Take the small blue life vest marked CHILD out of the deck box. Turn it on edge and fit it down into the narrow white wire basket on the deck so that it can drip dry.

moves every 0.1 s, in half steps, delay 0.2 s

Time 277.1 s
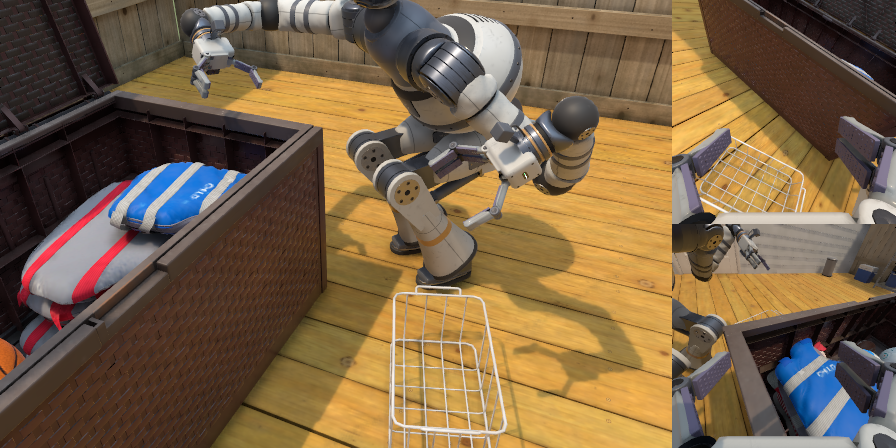C534 R444614554548543424419487442120e456597653 L549624451419558493472472592120e611640499

hold
R500496500 L500496500e493504494
R500484500e502488499 L500484500e478508482
R503466501e504474498 L502468499e468502471
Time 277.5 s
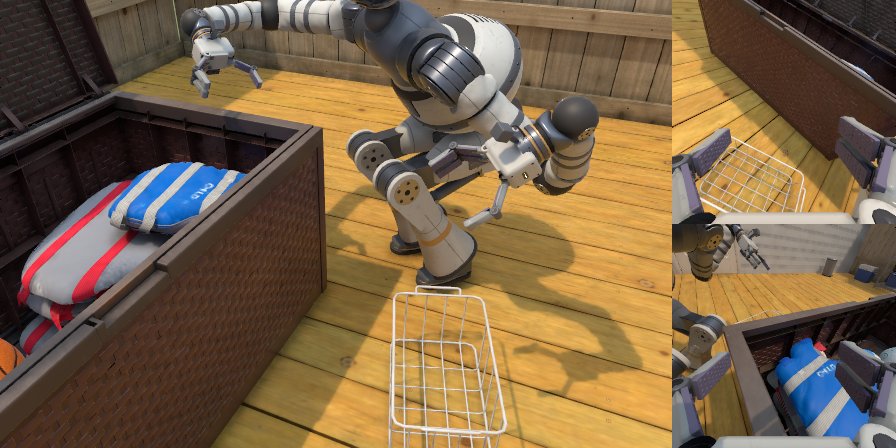C534 R444614554548543424419487442120e456597653 L549624451419558493472472592120e611640499

R503450501e505458497 L502452499e470486465
R501438502e507448497 L501440502500500500500e477472465
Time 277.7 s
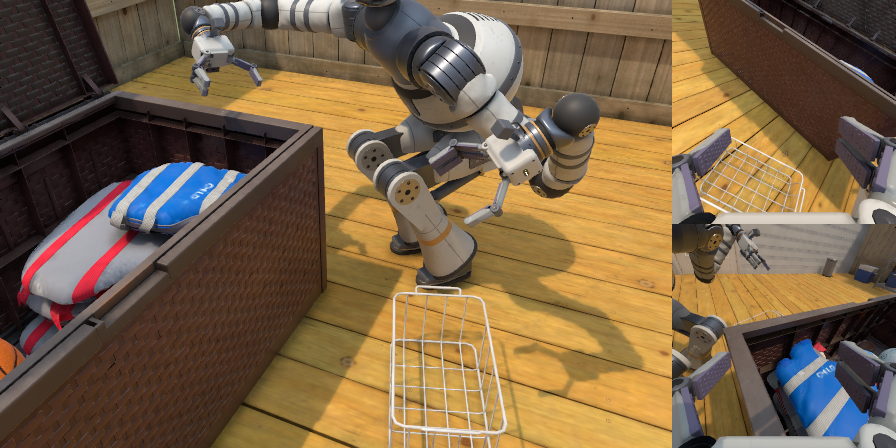C534 R444611554548543423420487442120e456596653 L549622451419558493472472592120e610640497

R500432500e506444495 L501434502e481464465
R500442500499500503500e506448495 L500444500e484462476
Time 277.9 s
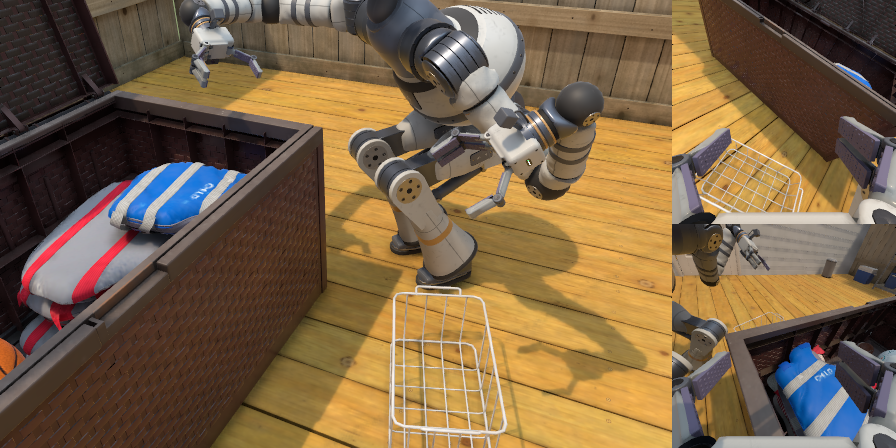C534 R444606555548543423419487442120e456592652 L549617451419558493472472592120e606639494

R501450497e508450494 L499450498e485462483
R500454500500500500500e508450494 L498452501e484462485
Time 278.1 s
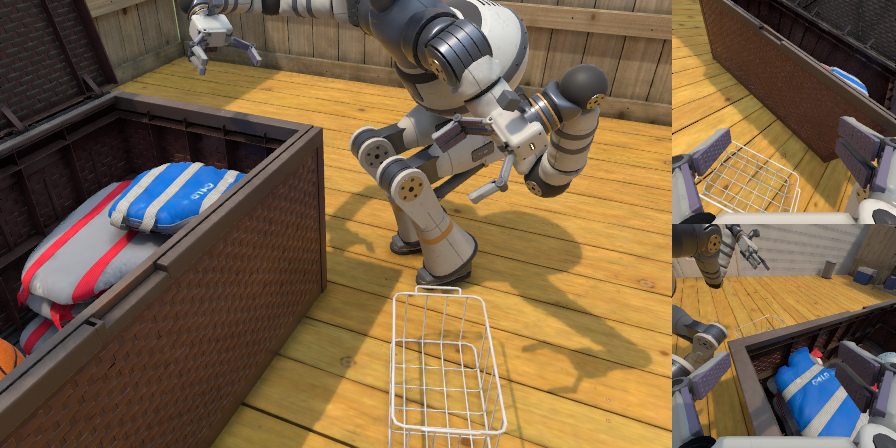C534 R444599555548543423419487442120e457587652 L549610451419557492472472592120e604636490

R498454501e507450492 L498452501e482462484
R497468499e507456492 L499464498e478468495
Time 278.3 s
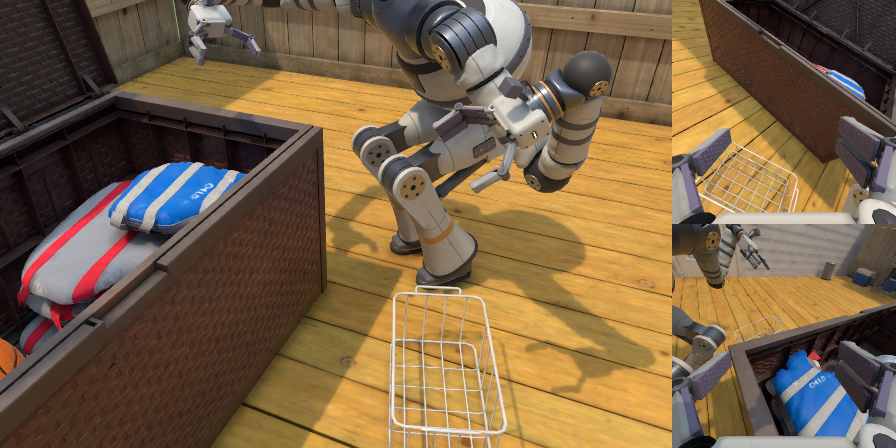C534 R444594555548543423420486442120e458582651 L549605451419558493472472592120e603632488

R497482499e506470495 L499480498e476480500
R499498498 Le483494501
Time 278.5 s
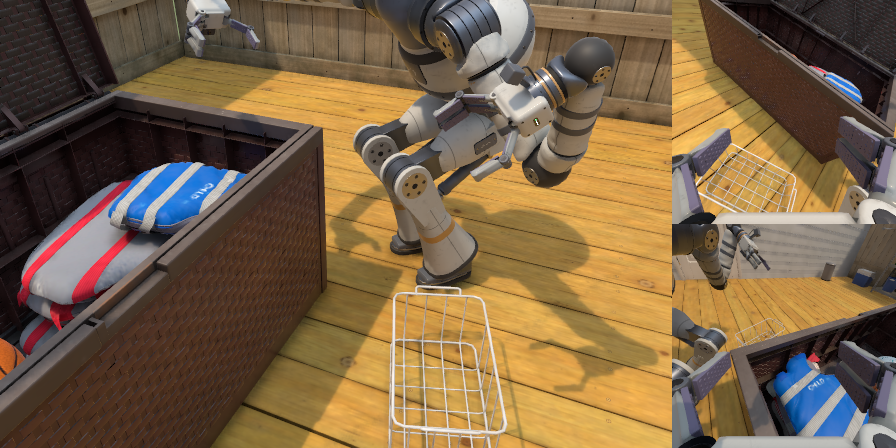C534 R444590555548543424420487442120e459576650 L549600451419558493472472592120e601628487

hold
L500500500
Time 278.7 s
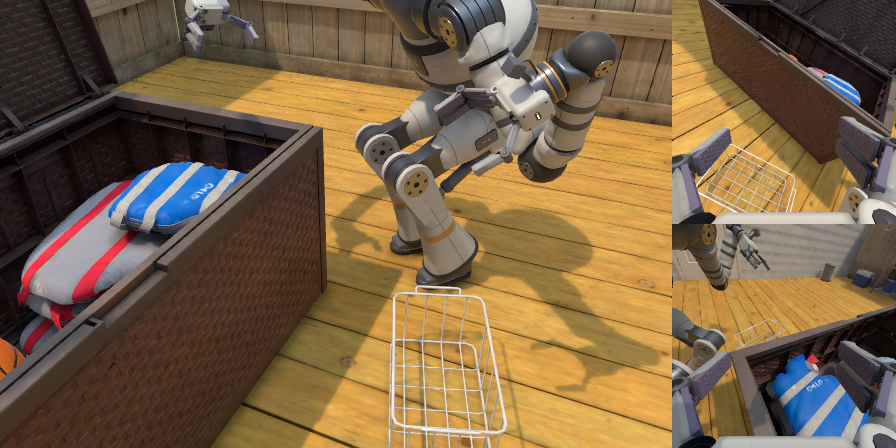C534 R444588555548543424420486442120e459573650 L549599451418557493472472592120e599625487

R500496500500500500500
hold
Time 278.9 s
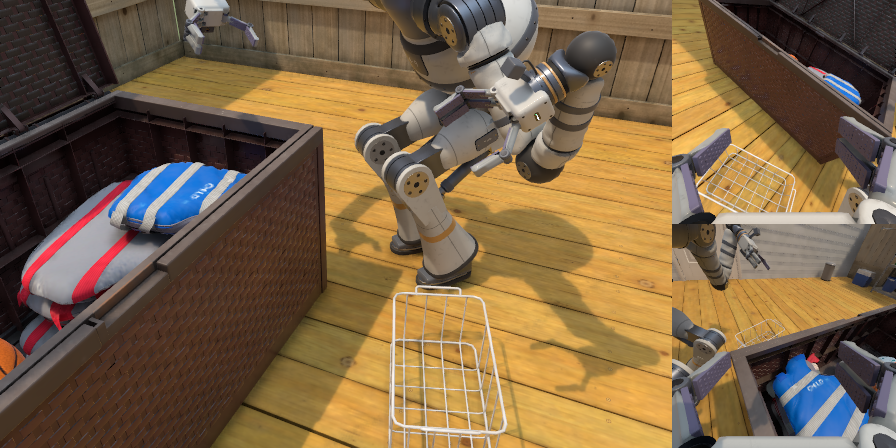C534 R444589554548543424420487442120e459573650 L549599451419558493472472592120e598626487

hold
L502496495497496504500
L512488483493488512500
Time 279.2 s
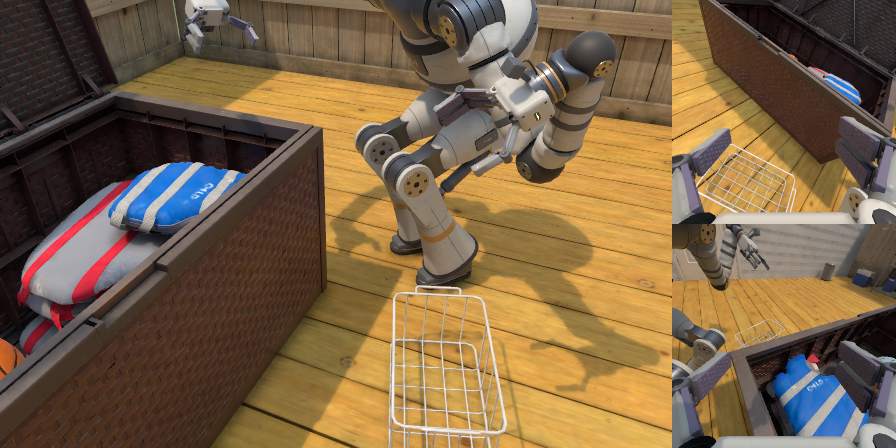C534 R444589554548543424420487442120e459573649 L549599451419558493472472592120e598626487

L528480469486474527500e464528522
L548476457481458540500e439542531
